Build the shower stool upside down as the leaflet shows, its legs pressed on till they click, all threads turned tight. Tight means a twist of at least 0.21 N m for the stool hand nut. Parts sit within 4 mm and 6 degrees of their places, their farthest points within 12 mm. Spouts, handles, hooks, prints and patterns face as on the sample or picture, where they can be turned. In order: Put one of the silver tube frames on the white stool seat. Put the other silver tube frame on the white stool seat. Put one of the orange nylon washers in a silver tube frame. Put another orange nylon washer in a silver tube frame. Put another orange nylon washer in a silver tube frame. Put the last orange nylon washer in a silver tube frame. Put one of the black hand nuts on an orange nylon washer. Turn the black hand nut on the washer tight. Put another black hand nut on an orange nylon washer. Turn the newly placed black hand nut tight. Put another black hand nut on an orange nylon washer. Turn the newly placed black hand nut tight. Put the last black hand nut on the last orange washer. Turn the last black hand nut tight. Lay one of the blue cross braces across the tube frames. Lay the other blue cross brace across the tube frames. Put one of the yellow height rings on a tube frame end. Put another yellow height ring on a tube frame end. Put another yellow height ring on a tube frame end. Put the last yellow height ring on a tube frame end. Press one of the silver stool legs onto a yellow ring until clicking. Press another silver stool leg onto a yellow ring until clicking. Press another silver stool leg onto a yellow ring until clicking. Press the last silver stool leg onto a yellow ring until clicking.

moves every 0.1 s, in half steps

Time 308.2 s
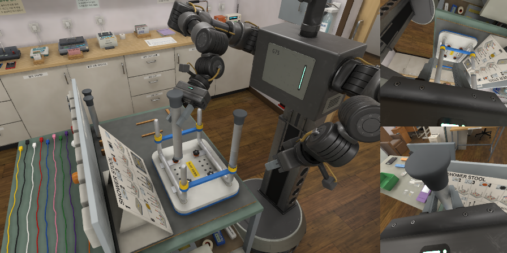C537 R486612397448551431420500560028e492561497 L559632376476582553409500459045e640569338

R522532482499496501500
R503526500
R497512503
hold
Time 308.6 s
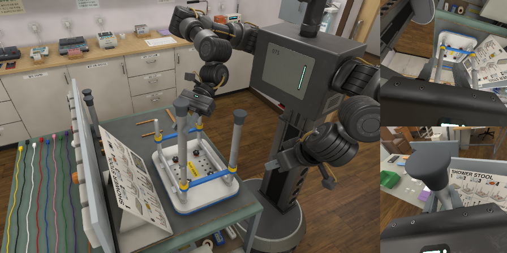C537 R488616394449550430419500559028e492564494 L559632376476582553409500459045e640569338

hold
R503500500
hold
hold
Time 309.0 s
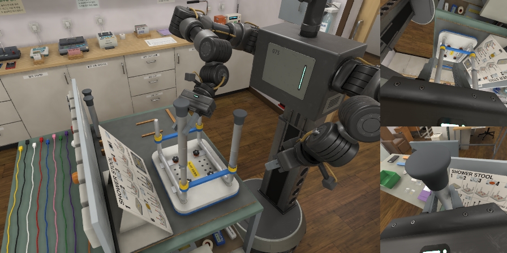C537 R489616394449550430419500559028e492564494 L559632376476582553409500459045e640569338

R499500501
hold
hold
hold
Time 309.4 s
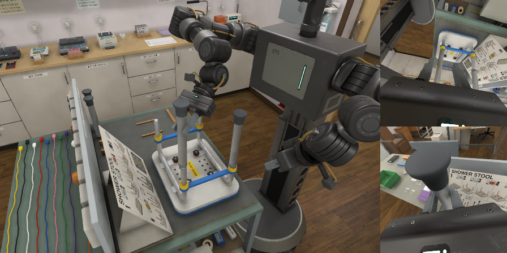C537 R488617394449550430419500559028e492564494 L559632376476582553409500459045e640569338

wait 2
R500498503
hold
R500498503
hold
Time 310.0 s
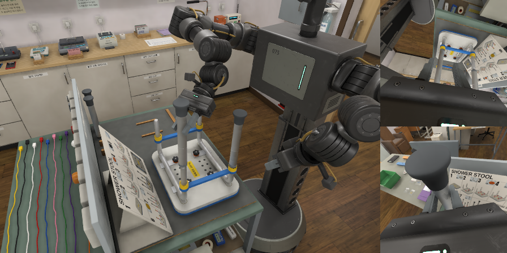C537 R488616395449550430419500559028e492564494 L559632376476582553409500459045e640569338

hold
R500502500
R500506500
R501510501
R501510501
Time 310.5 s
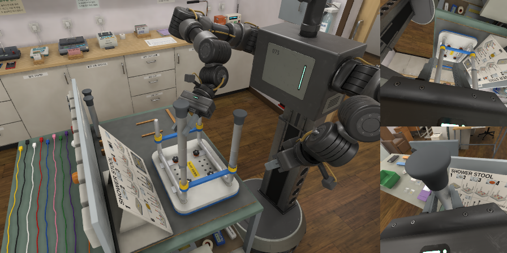C537 R488618395449550430419500559028e492565494 L559632376476582553409500459045e640569338

R501512501
R500512500
R500512500
R500510500
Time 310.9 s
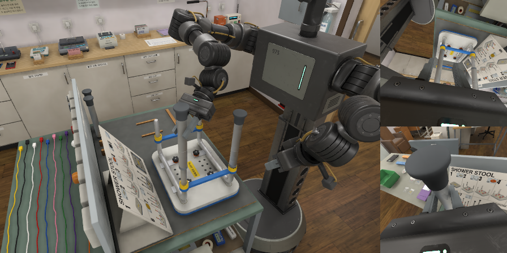C537 R488620395449550430419500559029e491567493 L559632376476582553409500459045e640569338

R499508501
hold
hold
hold
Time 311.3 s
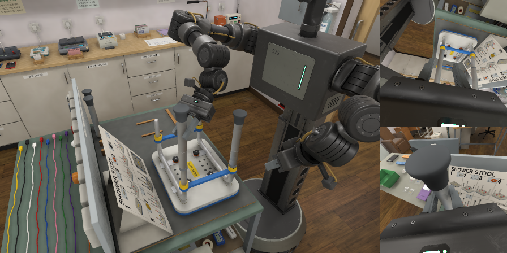C537 R488621395449550430419500559029e491567494 L559632376476582553409500459045e640569338

R501522501
R501544501
R500564500
R499566499e494538492
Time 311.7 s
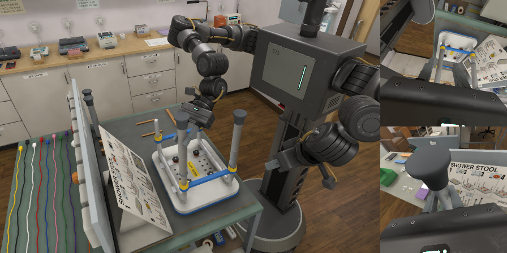C537 R488630395449550430419500559029e490572492 L559632376476582553409500459045e640569338

R500562500
R501552501
R500538503
R500532503
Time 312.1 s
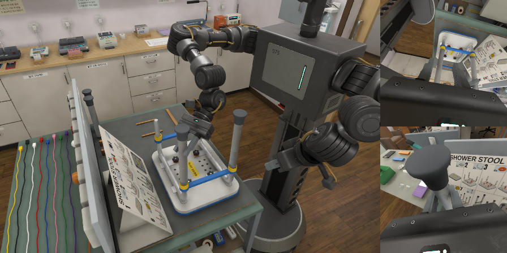C537 R488640395449550430419500559029e489579491 L559632376476582553409500459045e640570338

R499526501
R500528503
R500530500
hold
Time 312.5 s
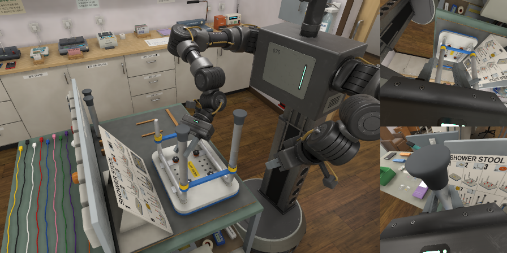C537 R489640395448548429419500559029e488581491 L559632377476582552409500459045e640569338

hold
R499514501
R499500501
R499496501
hold
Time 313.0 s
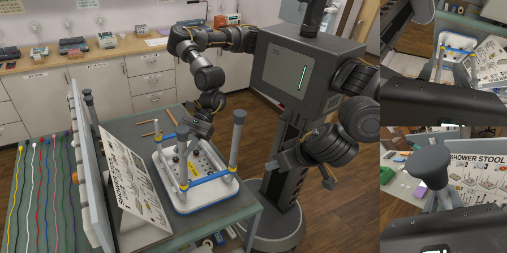C537 R488640395449549430419500559029e489580492 L559633376476582553409500459045e640570338

hold
hold
hold
R501498501500500500500
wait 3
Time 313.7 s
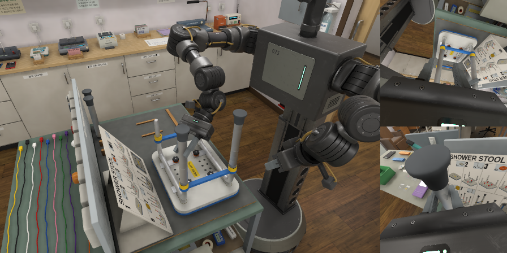C537 R489640395449550430419500559029e489580491 L559632376476582553409500459045e640569338

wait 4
R501500501500500500519
hold
hold
hold
R500500500
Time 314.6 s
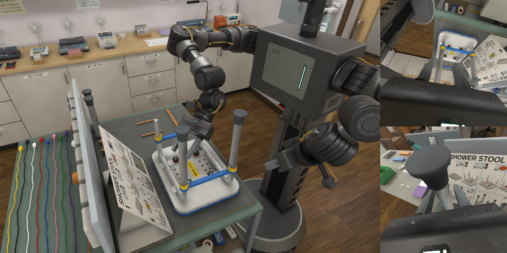C537 R489640395449550430419500559048e489580491 L559632376476582553409500459045e640570338

hold
R503500506
R516498526501500499500
R529496549
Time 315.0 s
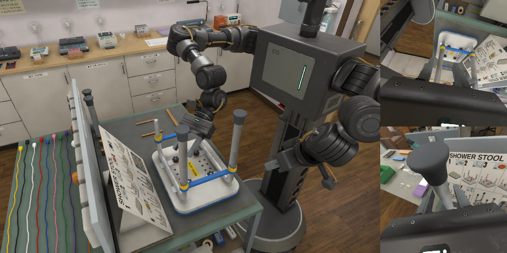C537 R491640398449550430419500559048e488580492 L559632376476582553409500459045e640570338

R531496564500502500500
R517502573501506501500
R486508588501510501500
R455512601500512500500e474488558
